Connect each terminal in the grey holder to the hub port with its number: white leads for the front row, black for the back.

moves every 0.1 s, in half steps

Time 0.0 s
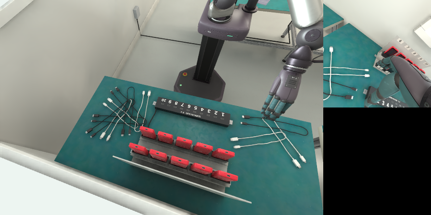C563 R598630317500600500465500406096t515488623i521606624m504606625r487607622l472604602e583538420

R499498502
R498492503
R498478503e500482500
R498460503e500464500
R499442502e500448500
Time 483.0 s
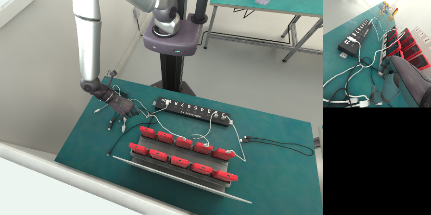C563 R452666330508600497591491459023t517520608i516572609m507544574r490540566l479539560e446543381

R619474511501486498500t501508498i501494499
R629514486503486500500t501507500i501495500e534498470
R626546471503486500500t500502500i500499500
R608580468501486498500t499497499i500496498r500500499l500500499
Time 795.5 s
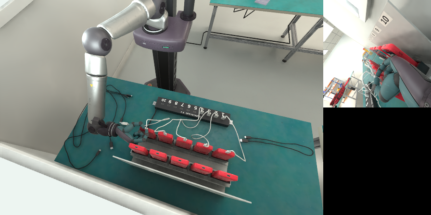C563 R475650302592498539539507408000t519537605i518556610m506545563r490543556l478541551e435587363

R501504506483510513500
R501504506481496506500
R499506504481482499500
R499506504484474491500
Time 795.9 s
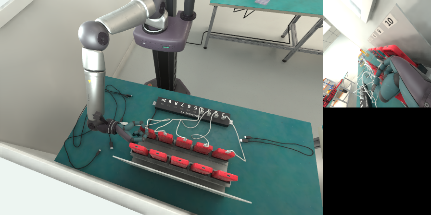C563 R475650302593506537537500407000t519537605i518556610m507545563r490543556l478541551e435584364

R499506504489476484500
R498508503496484482500
R498508503504498481500
R498508503512510484500
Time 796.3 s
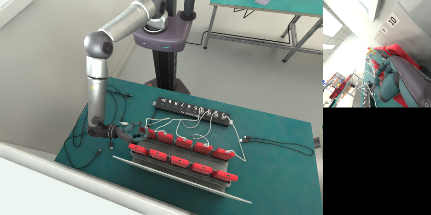C563 R475650302589500546546493411000t519537605i518556610m507545563r490543556l478541551e435592362

R499508502514514495500t499516491
R500506503511510508500
R502506501
R500506503504502511500
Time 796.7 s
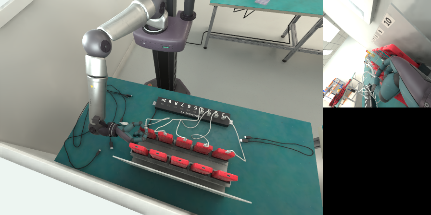C563 R475650302591498540540498409000t519537605i518556610m506545563r490543556l478541551e435590363

R500506503
hold
hold
hold
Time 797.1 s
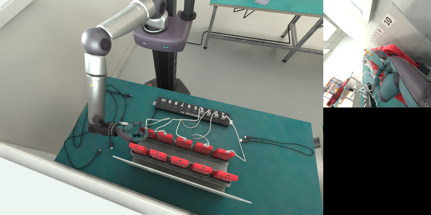C563 R475650302592499540540500408000t519537605i518556610m506545563r490543556l478541551e435589363

R502506501502498507500
R502506501505496514500
R503506502499490514500
R502506504492484507500
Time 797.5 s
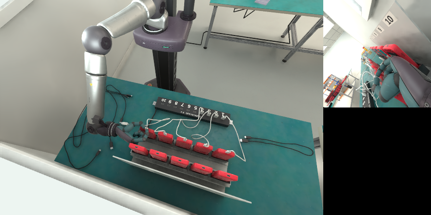C563 R475650302590504543543502410000t519537605i518556610m506545563r490543556l478541551e436587363

R499508504488486499500
R499508504487494491500
R496508505491506486500
R496508505497516483500e471520516
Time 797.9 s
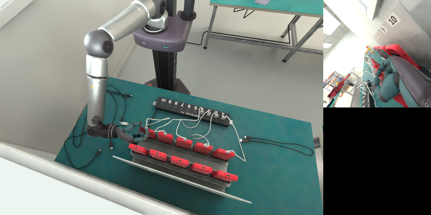C563 R475650302589503545545495411000t519537605i518556610m506545563r490543556l478541551e436590362

R496510505505520484500e474512515
R496510502511518486500e477510515
R499510502516510489500
R498510499518498496500
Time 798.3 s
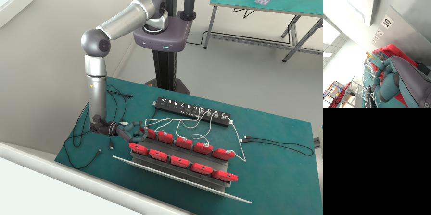C563 R475650302593495537537496407000t519537605i518556610m506545563r490543556l478541551e433591364

R501510498518486503500
R503510500516480509500
R504510501509480514500
R503510502504486518500
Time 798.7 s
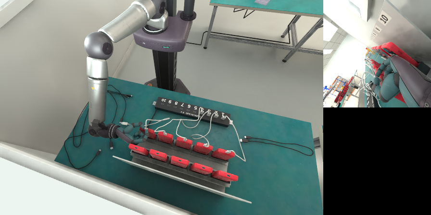C563 R475650302589495545545504411000t519537605i518556610m507545563r490543556l478541551e435593362

R502506504497498518500
R502506504492508514500
R501506506490510503500
R499506504492508494500
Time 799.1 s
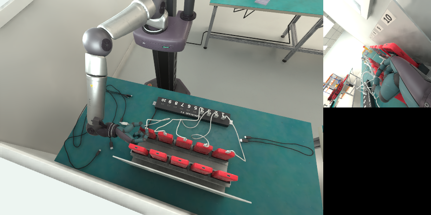C563 R475650302590502543543503410000t519537605i519556610m506545563r490543556l478541551e436588362

R499508504494504491500
hold
hold
hold
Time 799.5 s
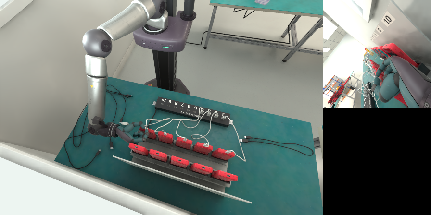C563 R475650302591499542542500409000t519537605i519556610m507545563r490543556l478541551e435590363

hold
R499508502507500498500
R500508500511500498500
R502508501512496501500
R502508501507490508500
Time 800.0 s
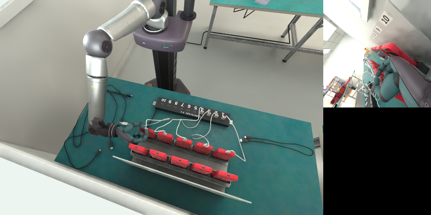C563 R475650302590497543543503410000t519537605i519556610m506545563r490543556l478541551e435591363

R503508502500492510500
R502508504494496511500
R501508506490506507500
R501508506488512503500
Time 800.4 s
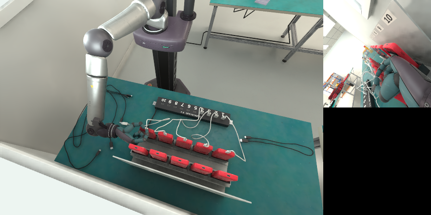C563 R475650302590503544544503410000t519537605i519556610m506545563r490543556l478541551e436589362

R501510506488514499500t498516491i505479482
R499510504489514494500
R499510504493506490500
R498512503497498488500
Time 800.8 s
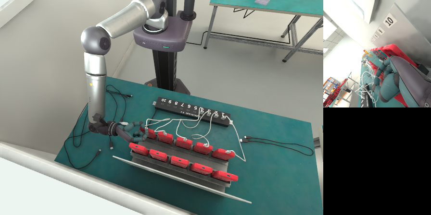C563 R475650302592502538539496408000t519537605i518556610m507545563r490543556l478541551e434588364

R499512502504490488500
R499512502508484489500
R500512500512486494500
R502512501514490498500
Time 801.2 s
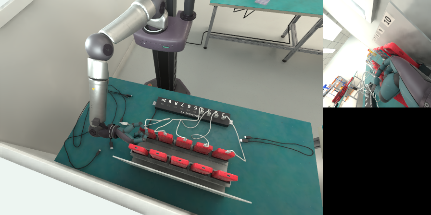C563 R475650302589496545544497410000t519537605i518556610m506545563r490543556l478541551e435594362

R502512501515500503500t501517490i504480485
R500512503511506508500
R500512503503508510500
R502510504496506509500e491488506
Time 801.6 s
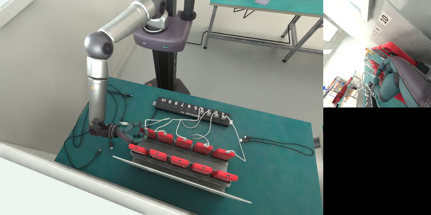C563 R475651302590496543543502410000t520537605i519556610m506545563r490543556l478541551e436592362

R502508504494504505500
hold
hold
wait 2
R500510503506500499500
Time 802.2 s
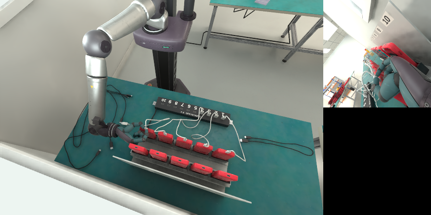C563 R475651302591499541541500409000t520537605i519556610m506545563r490543556l478541551e434591363

R502510501510500500500
R502510501508502506500
R502508504501506513500
R502508504493500510500
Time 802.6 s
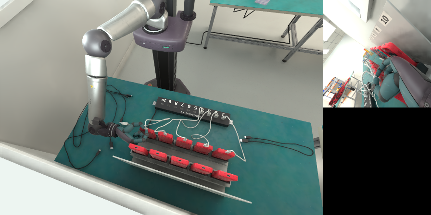C563 R475651302591499541541503409000t520537605i519556610m506545563r490543556l478541551e435590363

R501510506489494502500
R500510503494494491500
R500510503502498487500
R500510503506500492500
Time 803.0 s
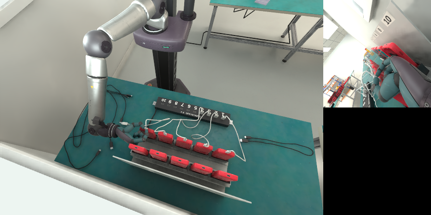C563 R475651302591499542542498409000t520537605i519556610m506545563r490543556l478541551e435592363

R500510503507500500500
hold
hold
hold
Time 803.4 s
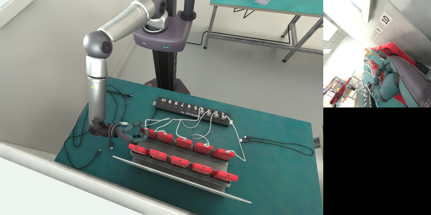C563 R475651302591498542542500409000t520537605i519556610m507545563r490543556l478541551e435592363

R500504503500500500500
R499498502t499513493i503484489
R499498502498500499500t500505498i501494497
R499498502t500499500i500501500
Rt500497500i500503500
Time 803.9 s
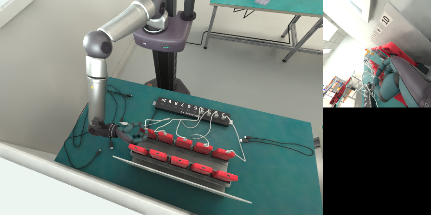C563 R475651302591498542542500409000t520537606i519556611m506545563r490543556l478541551e435592363

Rt500494500i499506499
Rt498488500i499512498m500499505r500498503l500500503
Rt498491501i499509498m500499506r500499503l500499503
Rt498496501i499504499m500500506r500498506l501498506
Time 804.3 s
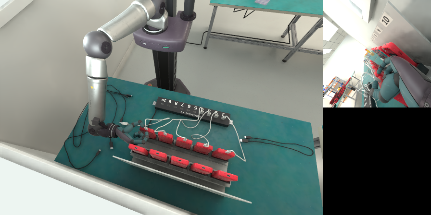C563 R475651302591498542542500409014t519526606i518567609m507544567r490542559l478541553e435592363

R502498501500502500500t499501500m500500506r500499503
R499498502500516500500t499502500m500499505l500500503
R494496501500530500500m500499504r500500502l500500502
R487496501500544500500i500500499
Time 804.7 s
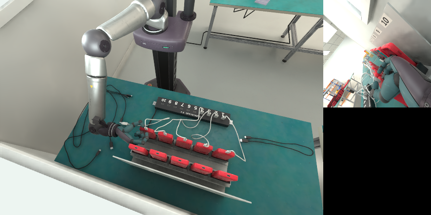C563 R475651301593497537537500407012t517527606i517567608m506543573r490541562l478540558e434589364

R482494501500550500500r500500502
R476494499500552500500r500500502l501500501e459456539
R470492500500554500500
R462490504500554500500
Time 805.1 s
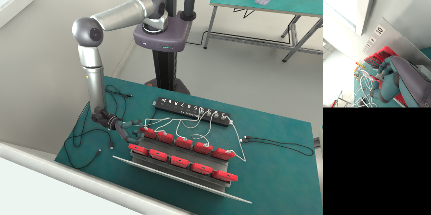C563 R472650300599497511511500401012t517528606i517567607m506543574r490541565l479539559e428582370

R458488509499554502500r500499501
R453488517499552502500
R448484524499552502500
R446482532500552500500
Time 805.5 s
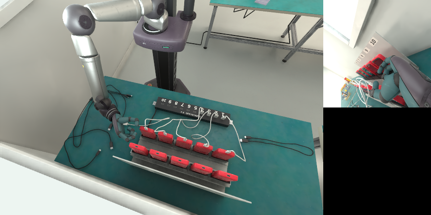C563 R465648300599498483483499401012t517528606i517567607m506543574r490540566l479539559e422575377

R450480538500550500500
R465484531500538500500
hold
hold
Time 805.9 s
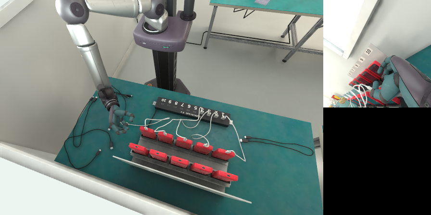C563 R458646304593498462462499407012t517528606i517567607m506543574r490540566l479539559e418570384

hold
hold
hold
R500480510504500511500
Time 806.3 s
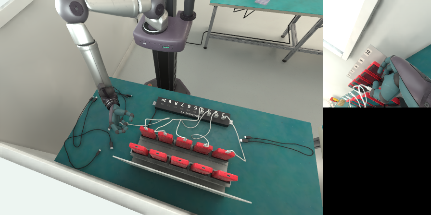C563 R458646304592498461461499408012t517528606i517567607m506543574r490540566l479539559e418570385

R498462516509498524500
R496452519513496537500
R492454521514494545500
R489466522516494549500
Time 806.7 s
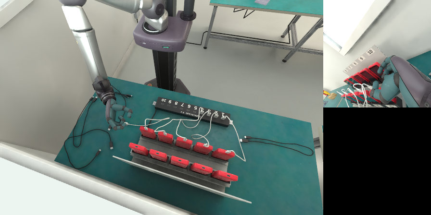C563 R457640307591517463463498407012t517528606i517567607m506543574r490540566l479539559e422558387

R483474523518494550500
R481484523516494552500
R478492523516494552500e554428525
R476500522516494552500e551438522
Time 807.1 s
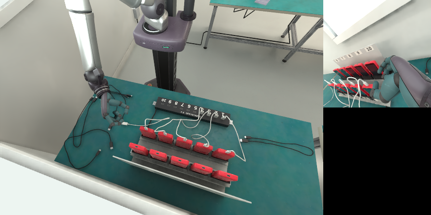C563 R454639310584543468466497406012t517528606i517567607m507543574r490540566l479539559e431544391

R476506522516496552500
R476510522515496553500
R477514521514496552500
R477518521514494552500
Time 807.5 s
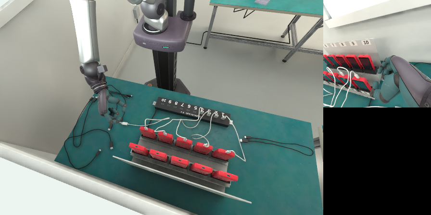C563 R450642313570567474469496405012t517528606i517567607m507543574r490540566l479539559e438536394

R476522519514496552500
R479524519514496552500
R479528519514496552500
R480530517512496554500
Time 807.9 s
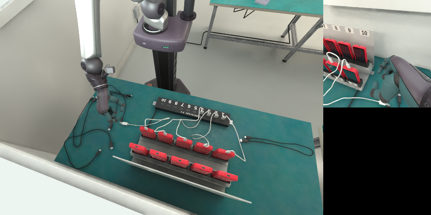C563 R445646316550585481473495404012t517528606i517567607m507543574r490540566l479539559e445531394

R481532516512496554500
R483534517512496554500
R484536515511496553500
R485538517511496553500
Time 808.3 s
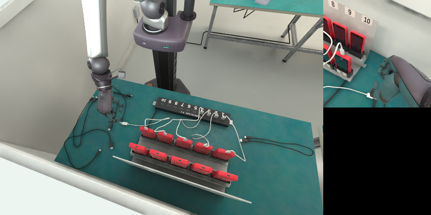C563 R442652319525596488476494403012t517528606i517567607m507543574r490540566l479539559e451529393

R487540515510496554500
R488542513510496554500
R489544514510498554500
R489544512509498556500
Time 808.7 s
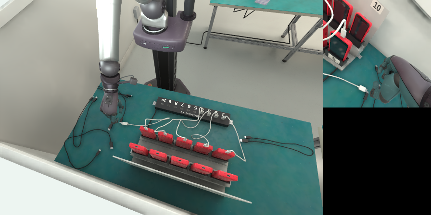C563 R439659321498600493480493402012t517528606i517567607m507543574r490540566l479539559e464530384

R489546512509498556500
R490544510507498558500
R491546506506498556500
R492554507505498551500e677616429
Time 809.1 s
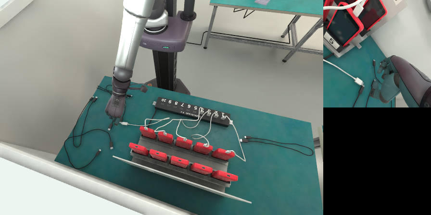C563 R437667322471596498483492402012t517528606i517567607m507543574r490540566l479539559e487539372

R494560505504498545500e659628439
R495548504502498534500e615604458
R496528502500498520500e569568477
Re532532491
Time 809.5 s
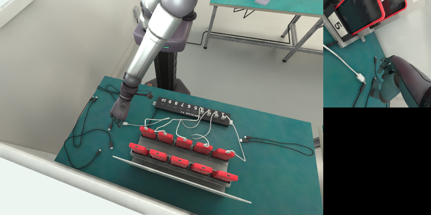C563 R435673323455589499485491401012t517528606i517567607m507543574r490540566l479539559e507555364

hold
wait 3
R499500502
hold
R498500503
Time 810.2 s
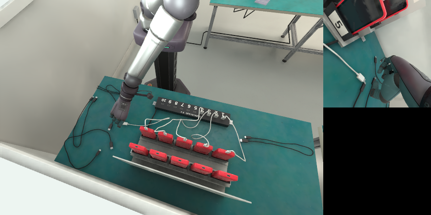C563 R435674323455589498486491401012t517528606i517567607m507543574r490540566l479539559e508557364

R498500503
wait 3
R506522499504502515500
R511544498506502529500
R518568496507502538500
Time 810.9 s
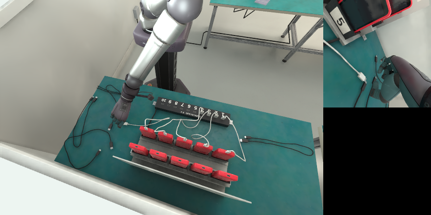C563 R435676323450587500485492401012t517528606i517567607m507543574r490540566l479539559e514562363

R518576496504502535500
R511570498501500526500
R504556501
R502536501500500507500
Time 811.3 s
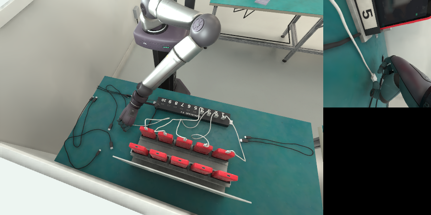C563 R437687322438578502486491401012t517528606i517567607m507543574r490540566l479539559e530584364

hold
hold
Rt502504501i500495500
hold
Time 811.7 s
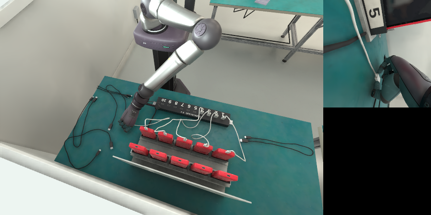C563 R437688322437577502486491401011t515529605i517566607m507543574r490540566l479539559e532588365

Ri501495500
Ri501495500
Ri501495500
R496506502t503500501
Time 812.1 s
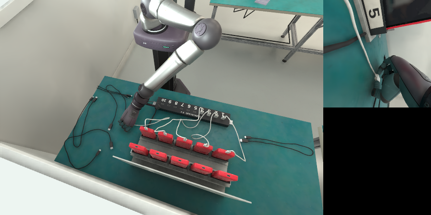C563 R437688322437577502486491401007t515530606i518562608m507543574r490540566l479539559e532587365

Rt503498500i501495500
Ri500495500
Ri500495500
Rt502500500i500499499
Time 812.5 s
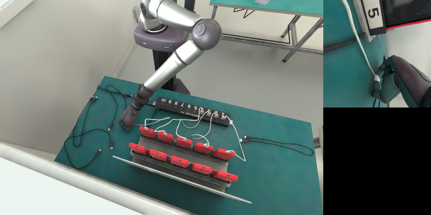C563 R437688321437577502486491401007t515529606i518559608m507543574r490540566l479539559e532587365

Rt502503500i500498499m500500499r500500499l500500499
Rt503504499i501496498m500500497r500500497l500500497
hold
Rm500500497r500500497l501500497
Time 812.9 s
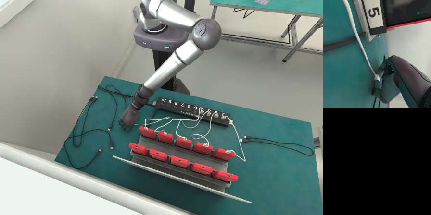C563 R437688322437577502486491401004t516532605i518559607m507543571r490540563l479539557e532588365

Rt502502500m500500497r500500497l501501498
hold
Rm500500497r500500497l500500498
hold
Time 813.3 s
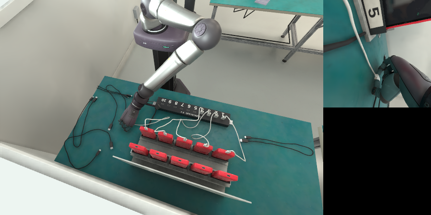C563 R437688322437577502486491401004t516533606i518560608m507543568r491540560l479540554e532587365

Rm500500497r500501498l500500498
R499500502
R499488502
R499476502m500501499r499501499l500501499
R498466503
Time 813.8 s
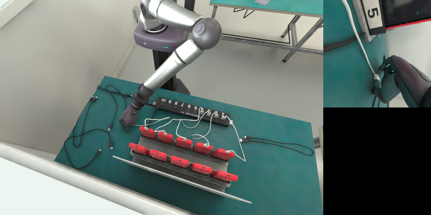C563 R437687322437577502486491401004t517532606i518559608m507544565r490541558l479540553e532586365

R499460504t500500499r499501500l500501500
R500458503i500497499m500500501l500500501
R500464503t499500499m500500502r500500502l500499502
R499474502m500500503
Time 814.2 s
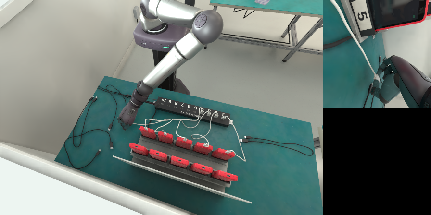C563 R437681322437577502486491401005t517531606i518559608m507544566r490542559l478541553e531580366

hold
hold
hold
hold
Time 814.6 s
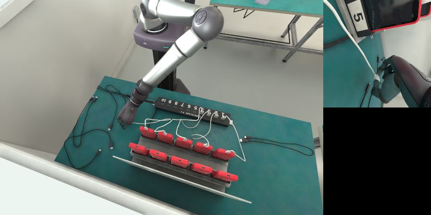C563 R437680322437577502486491401005t517531606i518559608m507544568r490541560l478540554e531579366

hold
hold
R511470508499500487500t500502499i501496498r500500501l501500501
R525446516498498476500t499504498i501494497r500501500l501500500
R542428521497500460500t500507497i502492496m500500498r500501498l501501499
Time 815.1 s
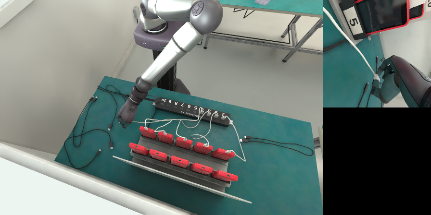C563 R439676323442581502486492401004t517532606i518559608m507544568r490542560l479540555e528572367

R553432522496500452500t500507496i502491495m500500497l500501498
R563438519495502446500t500508495i502489494r500501497l500501498
R571444518495504446500t501510494i502487493m500500497l500501498
R580450516493510445500t501512493i502486491m500501498r500501498
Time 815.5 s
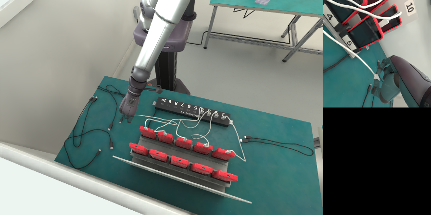C563 R450667326465594500482493402003t517533606i521559608m507544564r490543557l478542552e512546372

R584456517492514447500t501513492i502484490
R585462516491520448500t501515491i500483489
R583468516490524450500i501482488
R581474515490528453500t503514492i503483489l500500499
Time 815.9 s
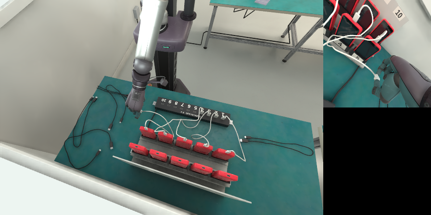C563 R464662328490600497471495405004t515533606i519559609m507545563r490543556l478542551e500533381

R578478515488532456500t502509494i502487492m500500499r500500499
R577482514485536459500t502505496i502490494
R574484515486538462500t501506496
R571486515484540464500
